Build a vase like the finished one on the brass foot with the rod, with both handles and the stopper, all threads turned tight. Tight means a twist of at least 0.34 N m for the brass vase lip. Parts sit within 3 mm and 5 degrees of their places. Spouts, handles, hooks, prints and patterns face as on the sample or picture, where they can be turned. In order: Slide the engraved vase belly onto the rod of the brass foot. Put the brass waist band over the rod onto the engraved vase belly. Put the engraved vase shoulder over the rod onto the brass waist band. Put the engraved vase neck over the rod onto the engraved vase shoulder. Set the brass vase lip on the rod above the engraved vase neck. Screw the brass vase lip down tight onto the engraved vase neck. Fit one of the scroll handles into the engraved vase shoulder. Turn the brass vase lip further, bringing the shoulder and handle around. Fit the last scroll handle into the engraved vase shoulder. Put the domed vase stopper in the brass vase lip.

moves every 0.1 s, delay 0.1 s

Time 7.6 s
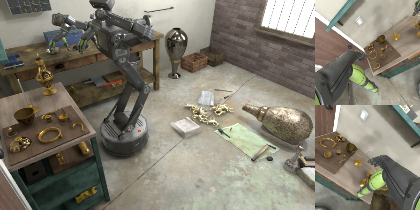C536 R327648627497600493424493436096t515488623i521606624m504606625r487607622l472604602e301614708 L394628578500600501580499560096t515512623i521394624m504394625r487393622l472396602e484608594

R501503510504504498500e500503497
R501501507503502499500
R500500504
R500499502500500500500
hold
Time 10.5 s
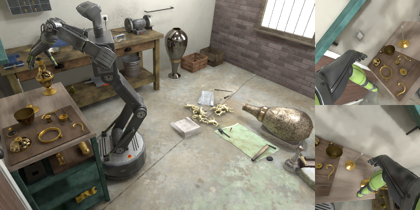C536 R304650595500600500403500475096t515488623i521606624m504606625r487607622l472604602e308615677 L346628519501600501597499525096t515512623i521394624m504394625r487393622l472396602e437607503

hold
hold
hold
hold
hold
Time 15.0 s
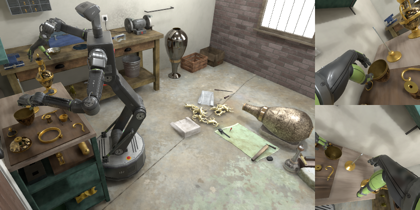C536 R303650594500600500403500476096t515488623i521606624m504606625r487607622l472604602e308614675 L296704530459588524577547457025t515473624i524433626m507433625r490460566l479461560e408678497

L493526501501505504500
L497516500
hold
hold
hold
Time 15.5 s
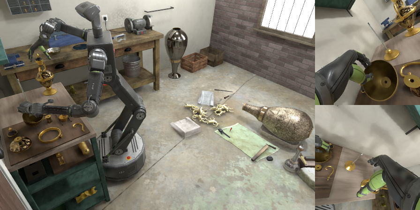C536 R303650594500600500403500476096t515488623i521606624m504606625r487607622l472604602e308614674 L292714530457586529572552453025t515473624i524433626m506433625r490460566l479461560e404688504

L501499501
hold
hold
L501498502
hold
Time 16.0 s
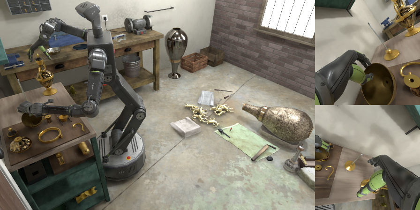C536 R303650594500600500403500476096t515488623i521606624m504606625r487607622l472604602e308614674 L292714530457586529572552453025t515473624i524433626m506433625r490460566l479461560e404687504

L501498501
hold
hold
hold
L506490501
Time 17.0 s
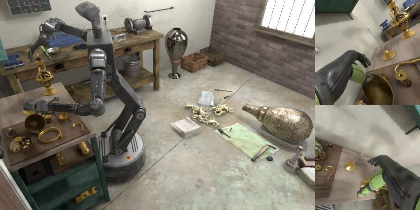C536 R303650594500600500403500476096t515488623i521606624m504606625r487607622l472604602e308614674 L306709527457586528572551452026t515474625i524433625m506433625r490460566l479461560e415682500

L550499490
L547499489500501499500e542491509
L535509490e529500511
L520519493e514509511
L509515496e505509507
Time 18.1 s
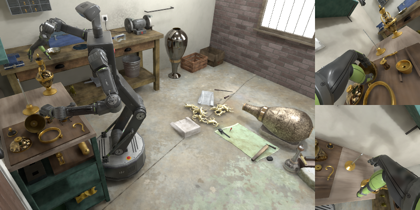C536 R303650594500600500403500476096t515488623i521606624m504606625r487607622l472604602e308615675 L330714520458586529572551452026t515474625i524433625m506433625r490460566l479461560e439679504

L500509500501500501500
L499513499
L499514499
L499514500
L499514500e496505502
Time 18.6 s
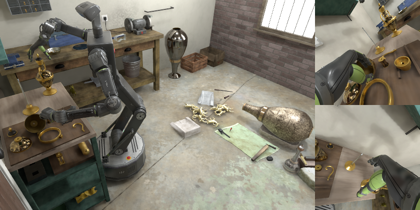C536 R303650594500600500403500476096t515488623i521606624m504606625r487607622l472604602e308615675 L329720520457585530571552453026t515474625i524433625m506433625r490460566l479461560e437683507

L499515500
L499514499
L499510500
hold
hold
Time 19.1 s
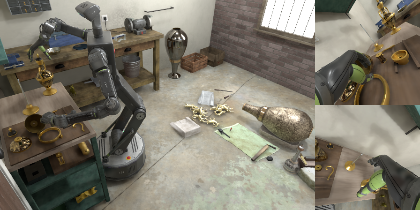C536 R303650594500600500403500476096t515488623i521606624m504606625r487607622l472604602e308615675 L328728519457585530571552453026t515474625i524433625m506433625r490460566l479461560e435686508

L501499501
L501499501t500494500i500505500m500505500
hold
Lt500494500i500506500m500505500
Lt500495500i500506500m500505500
Lt500495500i500506500m500505500
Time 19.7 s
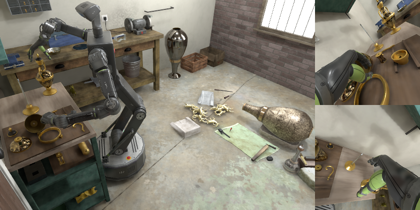C536 R303650594500600500403500476096t515488623i521606624m504606625r487607622l472604602e308615675 L328728519457585530571552453015t515468625i524438626m506438625r490460566l479461560e435687508

Lt500495500i500506500m500506500
Lt500495500i500506500m500506500
Lt500495500i500506500m500506500
Lt500495500m500505500
Lt500497499i499503499m500502499
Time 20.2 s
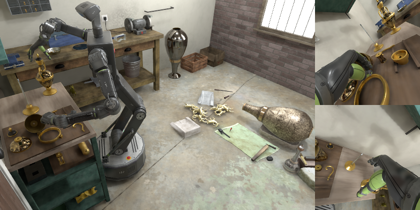C536 R303650594500600500403500476096t515488623i521606624m504606625r487607622l472604602e308615675 L328728519457585530571552453000t515461625i524447626m507446626r490460566l479461560e435686508

L500495501t501490496i498506497m499505497r500500498l500500498
L501488501t502483493i497509496m499509495r500500497l501500497
L501484501t501491497i499505498m499505498r500500497
L501483501t500497500i500502500m500501500r500500497l501499497
L501486501m500501500r500500497
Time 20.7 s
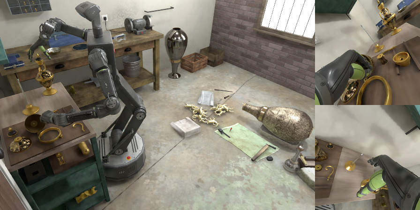C536 R303650594500600500403500476096t515488623i521606624m504606625r487607622l472604602e308615675 L328724519457585530571552453000t515457624i523450625m506450624r490460564l479461557e436685507

Lt500497499r500500497l500500498
Lr500499498l500500499
Lr500499500
Ll500500501
hold
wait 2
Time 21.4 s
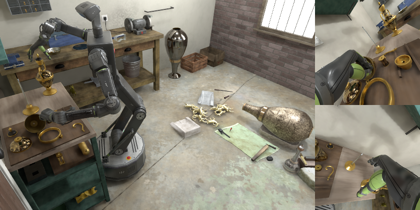C536 R303650594500600500403500476096t515488623i521606624m504606625r487607622l472604602e308615675 L328721519457585530571552453000t515458624i524450626m506450625r490459561l478460555e436683506

hold
Ll500500499
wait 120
L501493506500501494500
L502489509500501489500t500499500i500499500m500499500l501500501
L502490509499500485500t500507500i501491500m500491500r500500502l500500502
L502493507498497483500t500514500i500486500m500485500r500502503l500500503e487458475
L502494505497495483500t500515500i500486500m500485500r500502503e485454476
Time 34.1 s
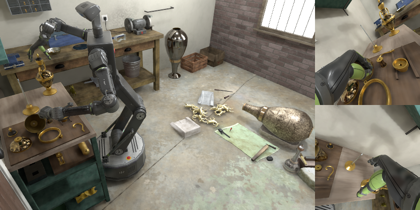C536 R303650594500600500403500476096t515488623i521606624m504606625r487607622l472604602e308615675 L329718522470591530577541452000t515459624i524448626m506447625r490459562l479460556e434674500

L503496503497493483500t500510500i499490500r500500502l500500502
L502498502497490484500r500500502
L502498502496488485500r500499501
L503499502496487487500l501501501
L503500502496486488500
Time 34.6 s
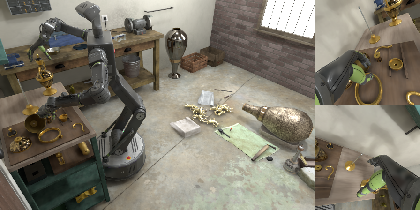C536 R303650594500600500403500476096t515488623i521606624m504606625r487607622l472604602e308615675 L331718522496598521592512463026t515473624i523433626m506433625r491460565l478460559e425651490

L502500503496485490500
L501499503496484491500r499500501
L501499503496483493500
L499498503496482495500
L498498503497481496500
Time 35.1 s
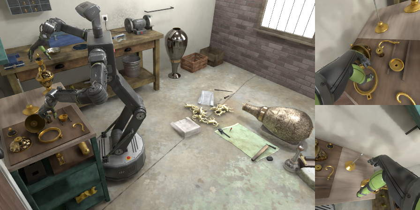C536 R303650594500600500403500476096t515488623i521606624m504606625r487607622l472604602e308614675 L332718523509599515599493490026t515474624i523433626m506432625r490460566l479461560e423654490

L498497503497481498500
L498497503497481499500
L497497502498481500500
L496497501499481501500
L496497501499481503500
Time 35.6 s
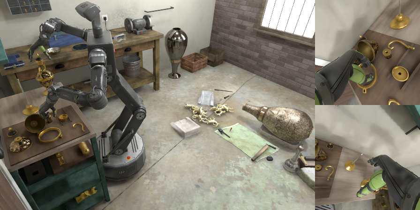C536 R303650594500600500403500476096t515488623i521606624m504606625r487607622l472604602e308614675 L330717523508599513596489525026t515474624i523433626m506432625r490460566l479461560e421664492

L496497501499482504500
L496497501500482504500
L496498501500482504500
L496498502500482505500
L495499502501482506500
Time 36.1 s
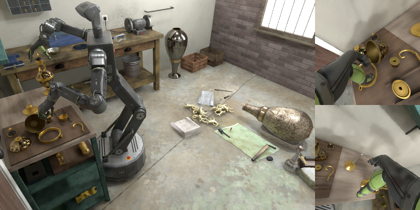C536 R303650594500600500403500476096t515488623i521606624m504606625r487607622l472604602e308614675 L327716523497599513582495556026t515474624i523433626m506432625r490460566l479461560e418674496

L496500501502482506500
L496501502502483506500
L496501502502483507500
L495501503502483508500
L495501503502483508500
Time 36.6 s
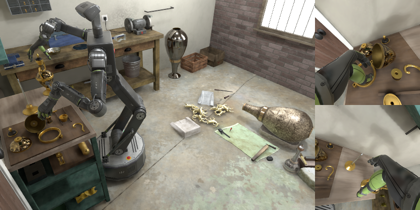C536 R303650594500600500403500476096t515488623i521606624m504606625r487607622l472604602e308614674 L323716524481597513560501580026t515474624i523433626m506432625r490460566l479461560e415686502

L495500504502484508500
L494500504502484509500
L492501506502485509500
L491503508502487509500
L494502507501492506500
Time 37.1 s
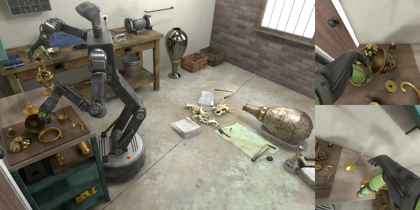C536 R303650594500600500403500476096t515488623i521606624m504606625r487607622l472604602e308614674 L319717525463592508532505595026t515474624i523433626m506432625r490460566l479461560e411697512

L498500503
hold
hold
L496502505499501499500
L492505510498501498500
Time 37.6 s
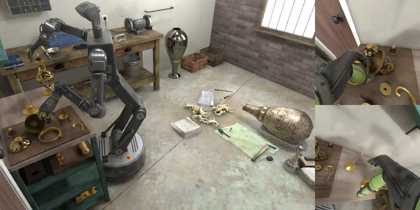C536 R303650594500600500403500476096t515488623i521606624m504606625r487607622l472604602e308614674 L317718526457590506525505597026t515474624i523433626m506432625r490460566l479461560e410700515

L490507511
L491508509
L492508508
L492508508
L492507508
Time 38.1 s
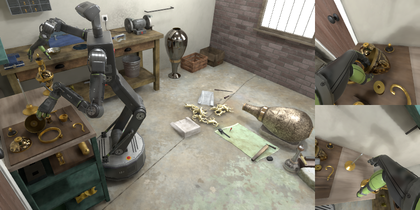C536 R303650595500600500403500476096t515488623i521606624m504606625r487607622l472604602e308614674 L312722531459591505526506596026t515474624i523433626m506432625r490460566l479461560e404703519

L492507508e491502505
L495504505
hold
hold
Lt500495500i500506500m500505500
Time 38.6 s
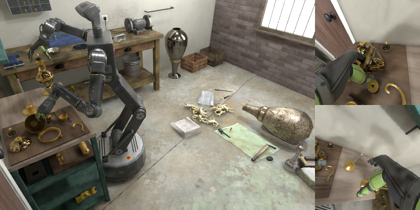C536 R303650594500600500403500476096t515488623i521606624m504606625r487607622l472604602e308614674 L309725533459591505526506596026t515474624i523433626m506432625r490460566l479461560e401704521

hold
Li500506500m500505500
Lt500496500i500506500m500505500
Lt500496500i500506500m500505500
Lt500496500i500506500m500505500
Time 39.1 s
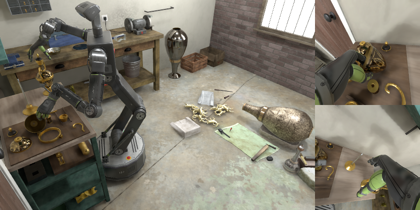C536 R303650594500600500403500476096t515488623i521606624m504606625r487607622l472604602e308614674 L309725533459591505526506596013t515468624i523441626m506439625r490460566l479461560e401704521

Lt500496500i500507499m500505500
L501499502t500496500i500506499m500505500
Lt500501500i500501500m500505500
Lt500498500i500501500m500501500
Lt501490497i499504498m500502498r500500499l500500499
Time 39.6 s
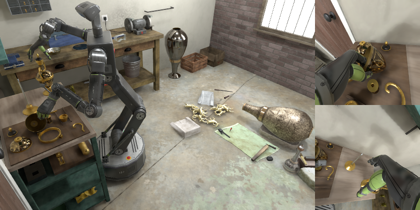C536 R303650594500600500403500476096t515488623i521606624m504606625r487607622l472604602e308614674 L309725534459591505526506596004t515466625i524447626m506447625r490460566l479461560e401704521

Lt502482494i498508497m499505496r500500497l500500497
L501497501t502478491i497510495m499508495l501500497
L501492501i498509496r500500497
L501487501r500500497l501499497
L501484501t502487496i499507498m500504499
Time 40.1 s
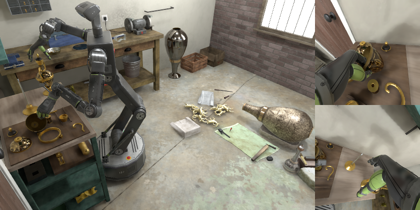C536 R303650594500600500403500476096t515488623i521606624m504606625r487607622l472604602e308614674 L309724534459591505526506596000t515461624i523448625m506449623r490460563l479461557e401704521

L501483501t502485495i498509497r500500497
L501484501t502483493i497510496m500505497r500499497l500500498
L501485501t502480492m500506497l500500498
L501490501r500499497l500500498
Li498510496l500499498
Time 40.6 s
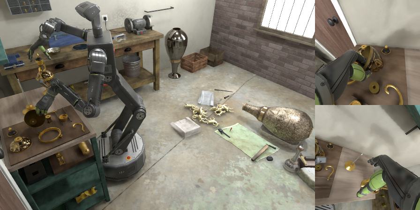C536 R303650594500600500403500476096t515488623i521606624m504606625r487607622l472604602e308614674 L309716533459591505526506596000t515462624i523449625m506449623r490460559l479460553e398703521

Lr500499498
hold
R500499503
R493498509 Lr500498499l500499500
R485496517500500501500
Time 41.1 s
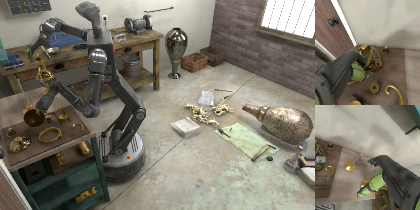C536 R303650595500600500403500476096t515488623i521606624m504606625r487607622l472604602e308614675 L309716533459591505526506596000t515462624i524449625m507449624r490459556l478459551e398703521

R476494527499501502500
R469493534499501503500
R465493538499501503500
R465493537
R470494533500501502500
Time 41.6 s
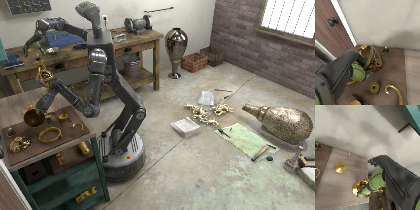C536 R287647611496600499403496478096t515488623i521606624m504606625r487607622l472604602e309618690 L309716534459591505526506596000t515462624i524449625m507449624r490457556l478458551e398703521

R476495526500501502500e506503523
R486496515 L501498500
R496497505500500501500
hold
hold
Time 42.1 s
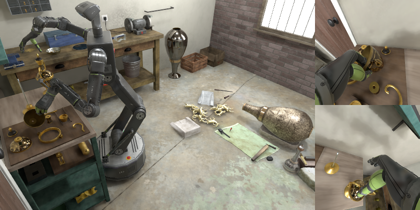C536 R278645620494600499403494478096t515488623i521606624m504606625r487607622l472604602e311619700 L309716534459591505526506596000t515462624i524449625m507449624r490457556l478458551e398703521

hold
hold
R502499501
R502499500
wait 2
Lt503480492
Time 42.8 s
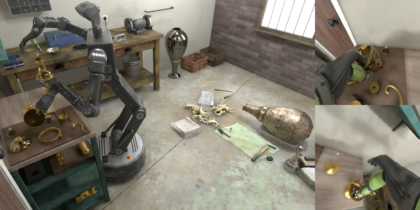C536 R278645619494600499403494478096t515488623i521606624m504606625r487607622l472604602e311619700 L309716534459591505526506596000t515462624i524449625m507449624r490457556l478458551e398703521

hold
L501492501499501500500
L500481501499502499500
L495474503497506498500
L487473507495512496500e474487491
L481474510494516494500
